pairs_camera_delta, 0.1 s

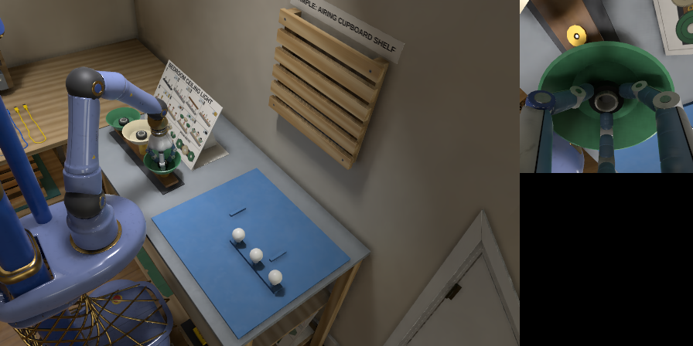R -376 -42 1573, -8 71 70, 94 28 -18, 35, tips 0 -26 145, 22 13 146, -22 13 146. Base. Camera 1200, 8 -71 -70

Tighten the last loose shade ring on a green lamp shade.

position x=+0 y=-1 z=+0 rotation rx=-0.4 ry=+3.5 rz=+3.5 grip=-15 thumb thumb_x=+0 thumb_y=+32 thumb_z=-19 index index_x=-39 index_y=-23 index_z=-31 middle middle_x=+39 middle_y=-23 middle_z=-31 | base forward=+0 left=+0 turn_left=+0.0
